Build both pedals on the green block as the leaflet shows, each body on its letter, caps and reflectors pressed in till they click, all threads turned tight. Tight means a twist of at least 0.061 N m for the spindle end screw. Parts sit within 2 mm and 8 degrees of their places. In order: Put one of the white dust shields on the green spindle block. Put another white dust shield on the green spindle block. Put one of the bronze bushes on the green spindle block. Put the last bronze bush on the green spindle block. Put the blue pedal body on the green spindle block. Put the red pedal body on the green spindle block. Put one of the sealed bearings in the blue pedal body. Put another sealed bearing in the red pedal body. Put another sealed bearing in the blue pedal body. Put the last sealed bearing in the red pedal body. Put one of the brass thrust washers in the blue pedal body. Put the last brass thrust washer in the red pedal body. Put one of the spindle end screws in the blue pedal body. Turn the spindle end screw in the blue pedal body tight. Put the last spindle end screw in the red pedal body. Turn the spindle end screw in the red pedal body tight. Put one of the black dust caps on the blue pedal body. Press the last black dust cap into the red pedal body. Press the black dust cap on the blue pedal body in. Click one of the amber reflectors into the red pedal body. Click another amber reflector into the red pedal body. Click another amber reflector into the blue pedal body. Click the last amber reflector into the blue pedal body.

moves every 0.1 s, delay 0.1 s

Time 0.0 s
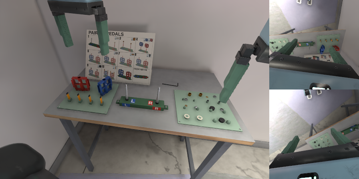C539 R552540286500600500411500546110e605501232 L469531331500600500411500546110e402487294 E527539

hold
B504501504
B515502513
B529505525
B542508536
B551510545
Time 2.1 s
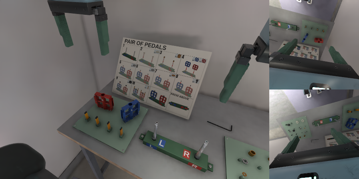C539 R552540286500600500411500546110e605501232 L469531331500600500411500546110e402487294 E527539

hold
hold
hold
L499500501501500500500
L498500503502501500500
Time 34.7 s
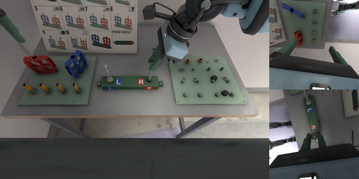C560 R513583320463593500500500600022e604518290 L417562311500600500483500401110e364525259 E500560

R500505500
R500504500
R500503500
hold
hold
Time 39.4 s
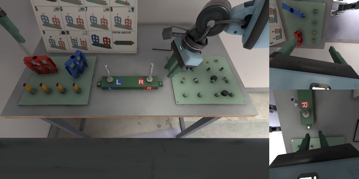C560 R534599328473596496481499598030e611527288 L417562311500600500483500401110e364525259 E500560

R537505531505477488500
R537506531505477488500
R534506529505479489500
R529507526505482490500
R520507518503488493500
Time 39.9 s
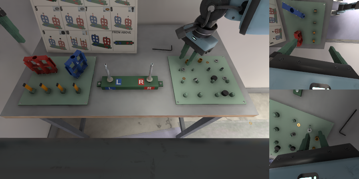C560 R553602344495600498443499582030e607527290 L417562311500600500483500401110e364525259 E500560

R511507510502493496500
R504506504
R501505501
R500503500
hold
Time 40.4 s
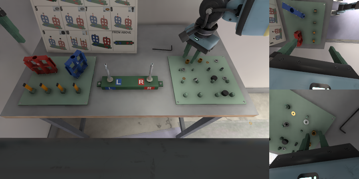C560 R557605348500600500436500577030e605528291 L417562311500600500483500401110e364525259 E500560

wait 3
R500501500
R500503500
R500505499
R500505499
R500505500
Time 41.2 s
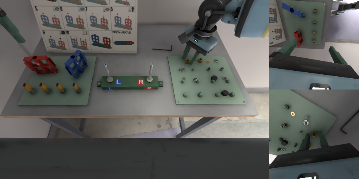C560 R557606347500600500436500577030e605529291 L417562311500600500483500401110e364525259 E500560

R500505500
R499505500
R499505499
R500505499
R500504500
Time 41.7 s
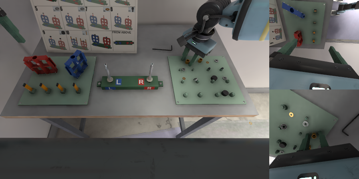C560 R557609347500600500436500577030e605530291 L417562311500600500483500401110e364525259 E500560

R500503500
R500500500
hold
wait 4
R500497500
R500495500500499500470
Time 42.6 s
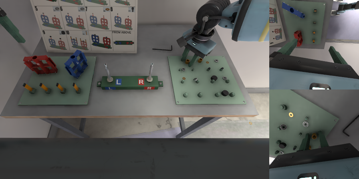C560 R557609347500600500436500577030e605531292 L417562311500600500483500401110e364525259 E500560

hold
R500499500
hold
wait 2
R500496500
R499491500
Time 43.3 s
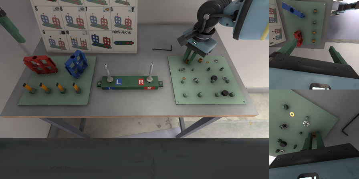C560 R557608347500600500435500576015e605530291 L417562311500600500483500401110e364525259 E500560

R492484498
R484480495
R473479491
R463481488
R458482487
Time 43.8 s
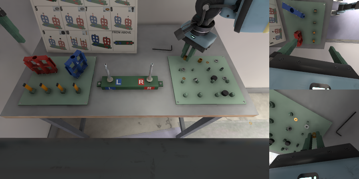C560 R550600345500600500435500576015e603526292 L417562311500600500483500401110e364525259 E500560

R457483486e476487509
R457483486e475486508
R457482486
R457482487
R457483486
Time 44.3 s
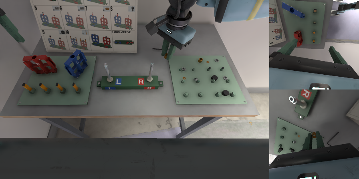C560 R527589338500600500435500576015e591519296 L417561311500600500483500401110e364524259 E500560

R457483487
R457482487
R457483486e466488503
R456483486
R456483486
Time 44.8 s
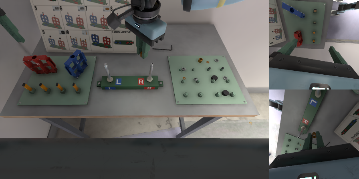C560 R504580331500600500435500576015e574514299 L417561311500600500483500401110e364524259 E500560

R458484487
R461484488500500501500
R466488489
R476495491
R486501494
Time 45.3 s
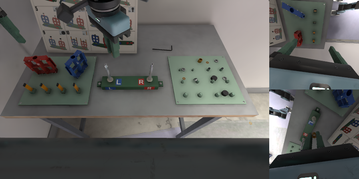C560 R482572324500600500435500576015e555511299 L417562311500600500483500401110e364525259 E500560

R493504498
R497504499
hold
R500501500
hold
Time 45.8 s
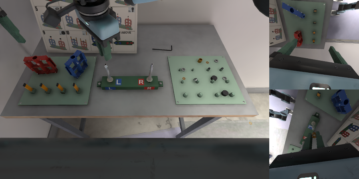C560 R478574322499600500435499576015e552512299 L417562311500600500483500401110e364525259 E500560

R500501500
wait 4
R500501499
R499502499
R499503499
R498504498
R498505497
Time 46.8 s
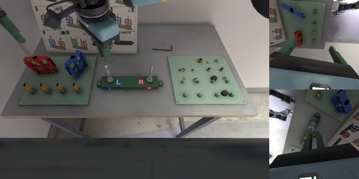C560 R477575322499600500435499576015e551512299 L417562311500600500483500401110e364525259 E500560

R498504498
R498504498
R498505498
R499505498
R499505499e498498499
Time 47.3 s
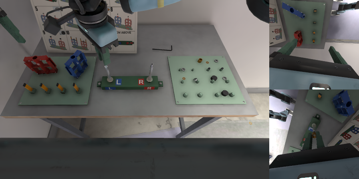C560 R476577320499600500435500576015e550513299 L417562311500600500483500401110e364525259 E500560

R499505499e498498499
R499505499
R500505500
R500506500
R500506500
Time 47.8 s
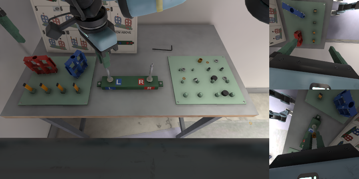C560 R476580320499600500435500576015e550513299 L417562311500600500483500401110e364525259 E500560

R500506500
R500505500
R500504500
R500503500
hold
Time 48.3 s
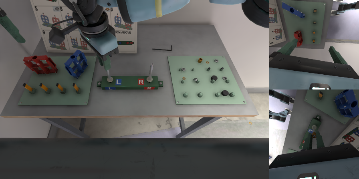C560 R476583320499600500435499576015e550515299 L417562311500600500483500401110e364525259 E500560

hold
hold
R500504500
R500509500
R500517500
R500522500
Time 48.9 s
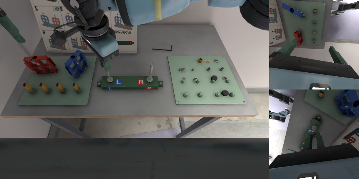C560 R476585320500600500435500576015e550516300 L417562311500600500483500401110e364525259 E500560

R501525500
R500524500
R500519500
R500512501500501500500
R500506500
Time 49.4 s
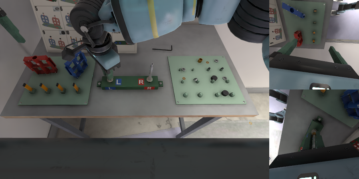C560 R476597320500600500435500576015e549522301 L417562311500600500483500401110e364525259 E500560

hold
hold
R500500500
R500501500
R500503500
R500504500
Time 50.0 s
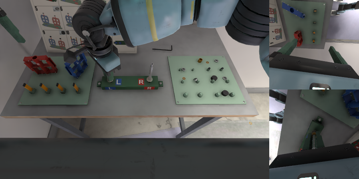C560 R476599320499600500436500577015e549524301 L417562311500600500483500401110e364525259 E500560

R500504500
R500504500
R500504500
R500504500
R500505500
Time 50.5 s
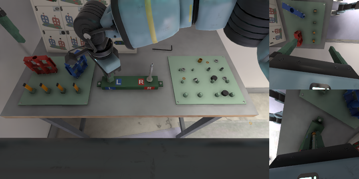C560 R476600320499600500436500577015e549525301 L417562311500600500483500401110e364525259 E500560

R500500500
hold
hold
hold
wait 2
R500500500500500500515
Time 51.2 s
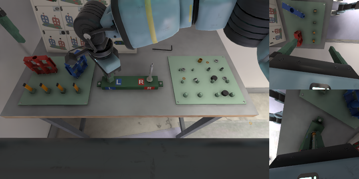C560 R476600320499600500436500577015e549525301 L417562311500600500483500401110e364525259 E500560

hold
hold
hold
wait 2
R506497505
R513493510
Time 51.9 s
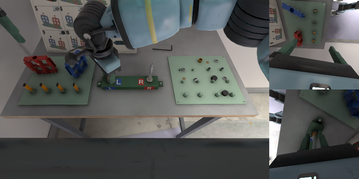C560 R476600320499600500436500577030e549525301 L417562311500600500483500401110e364525259 E500560

R522490516
R531490519
R540493519
R545498517
R547501515
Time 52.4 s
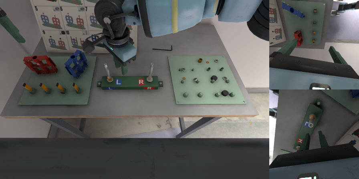C560 R490596328499600500436500577030e561523302 L417562311500600500483500401110e364525259 E500560

R548503513e538497496
R549504512
R549503513
R549504513
R548504513
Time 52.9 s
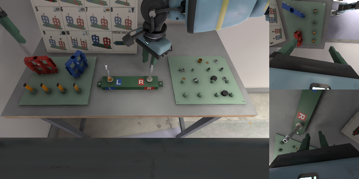C560 R516598336499600500436499577030e582523300 L417562311500600500483500401110e364525259 E500560

R548504512
R549504512500499499500e529502489
R549503513e528502488
R548503514e526503488
R549504513e524504488
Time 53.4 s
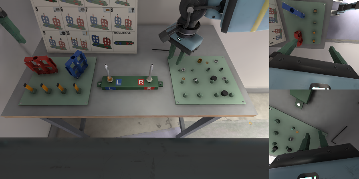C560 R542600343500600500435500576030e599525294 L417562311500600500483500401110e364525259 E500560

R548503513e522504488
R545504512e518505489
R539505510e514504491
R528506507
R517508505
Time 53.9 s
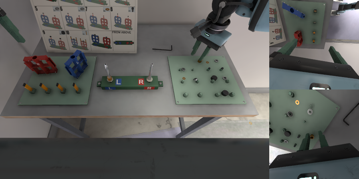C560 R567602349500600500435500576030e610527288 L417562311500600500483500401110e364525259 E500560

R507507503
R502504501
hold
R499501499
R500501500
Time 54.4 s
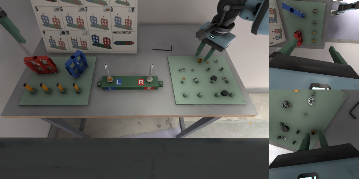C560 R572605350500600500435500576030e611529287 L417562311500600500483500401110e364525259 E500560

hold
R500500500
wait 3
R500501499
R499503499
R499505498
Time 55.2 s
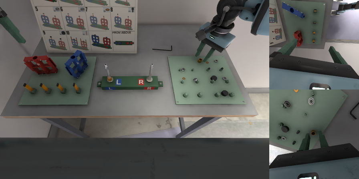C560 R572605350500600500435500576030e611529287 L417562311500600500483500401110e364525259 E500560

R499506498500501501500
R500506498
R500505499
R500503500
R500502500
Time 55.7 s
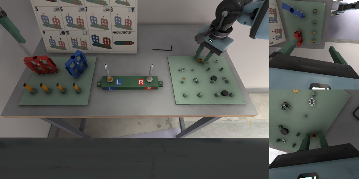C560 R571608349499600500436500577030e612530287 L417562311500600500483500401110e364525259 E500560

hold
hold
R500500500500500500470
hold
hold
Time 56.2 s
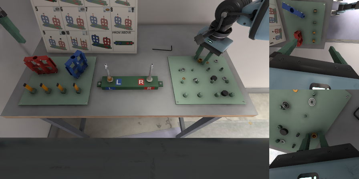C560 R571608349499600500436500577025e612531287 L417562311500600500483500401110e364525259 E500560

hold
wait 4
R500496500
R498490499
R492483496
R485478493
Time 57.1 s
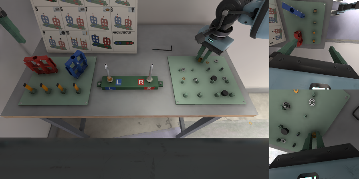C560 R571607349500600500436500577015e612530287 L417562311500600500483500401110e364525259 E500560

R475476488
R466477484
R462477481e488483505
R460477481
R460477481
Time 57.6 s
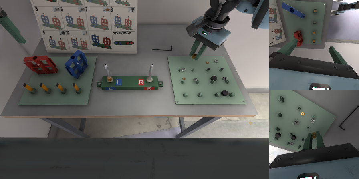C560 R557594342500600500436500577015e609522287 L417562311500600500483500401110e364525259 E500560

R460477481
R461478481
R460478481500500500500e478484507
R460477480e475480506
R460477480e475484506
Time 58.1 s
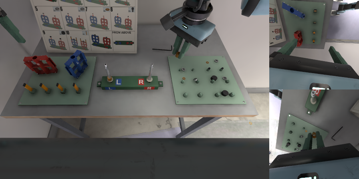C560 R535582332500600500436500577015e600514291 L417562311500600500483500401110e364525259 E500560

R463480482e477487505
R468485485
R478492489
R487499493
R493503497500499500500
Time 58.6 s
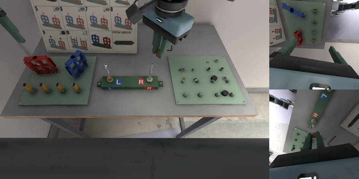C560 R517572323500600500436500577015e588507293 L417562311500600500483500401110e364525259 E500560

R497503499
R499502500
R500502499
hold
hold
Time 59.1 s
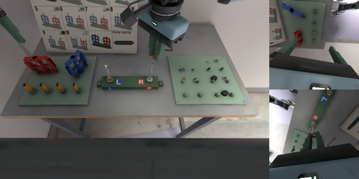C560 R515574322500600500435500576015e587508294 L417562311500600500483500401110e364525259 E500560

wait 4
R499501500
R499502500
R499503499
R498504498
R498505498
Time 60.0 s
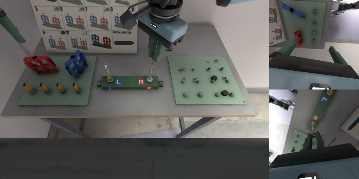C560 R515575322500600500435500576015e586508294 L417562311500600500483500401110e364525259 E500560

R498505498
R498505498
R498505498
R499505499
R500504500
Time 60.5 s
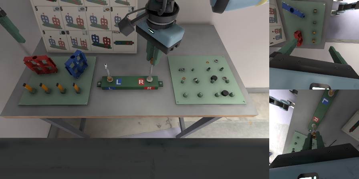C560 R513577320500600500435500576015e586509295 L417562311500600500483500401110e364525259 E500560

R500505500
R500505500
R500505500
R500505500
R500506500
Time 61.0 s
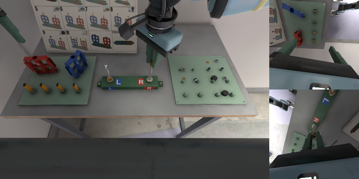C560 R513580320500600500435500576015e586510295 L417562311500600500483500401110e364525259 E500560

R500505500
R500505500
R500500500
hold
hold
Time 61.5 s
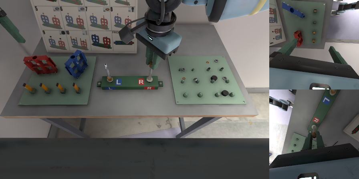C560 R513581320500600500435500576015e585511296 L417562311500600500483500401110e364525259 E500560

hold
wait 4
R500501501
R500502500
R499502500
R499502499
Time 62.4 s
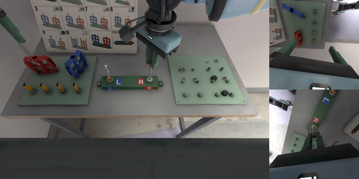C560 R513582321500600500435500576015e585511296 L417562311500600500483500401110e364525259 E500560

hold
R501500499
hold
R501501500
R501502501
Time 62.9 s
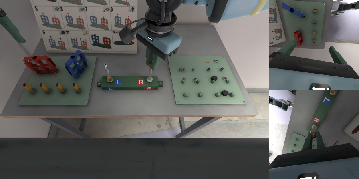C560 R513582320500600500435500576015e586512296 L417562311500600500483500401110e364525259 E500560

hold
R500501502
R499501502
R499501501
R499501501
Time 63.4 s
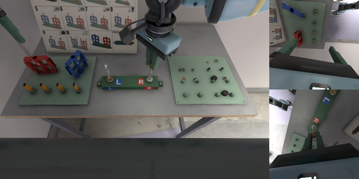C560 R513583321500600500435500576015e585512296 L417562311500600500483500401110e364525259 E500560

R499502500
hold
R500501500
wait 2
R500504500
R500510500
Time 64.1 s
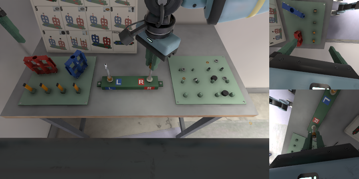C560 R513583320500600500435500576015e585512296 L417562311500600500483500401110e364525259 E500560

R500517500
R501522500
R501524500
R500524500
R499519501
